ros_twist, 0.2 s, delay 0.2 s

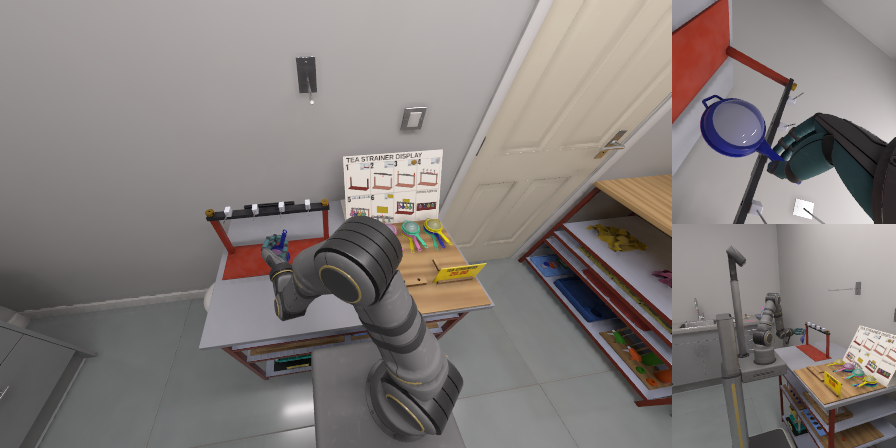R 462 253 1019, 91 -34 -24, 40 87 29, 10, tips 12 27 105, 18 49 106, 3 50 105. Base. Head -8 47. Camera 18 149 1554, 68 -10 -73, -14 -99 0

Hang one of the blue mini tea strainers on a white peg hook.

twist: {linear: {x: 0.098, y: 0.090, z: -0.005}, angular: {x: -0.43, y: -0.28, z: 0.43}}
gripper: {position: 0.000}
thumb: {thumb_x: 0.000, thumb_y: 0.000, thumb_z: 0.000}
index: {index_x: 0.000, index_y: 0.000, index_z: 0.000}
middle: {middle_x: 0.000, middle_y: 0.000, middle_z: 0.000}
cmd_vel: {linear: {x: 0.000, y: 0.000}, angular: {z: 0.00}}
head: {pan: 0.00, tilt: 0.00}
